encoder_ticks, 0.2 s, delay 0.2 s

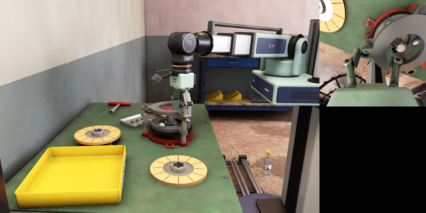R joints -41 94 87 87 1 -94 11, 524 420 118, -1 1 -100, 50 -87 -2, 63. Torso joints 665. Base. Camera 545 1320 401, 6 -96 -28, -100 -6 0
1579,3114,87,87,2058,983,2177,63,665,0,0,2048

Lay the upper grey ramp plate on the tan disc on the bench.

1574,3127,87,87,2044,967,2180,53,666,0,0,2048
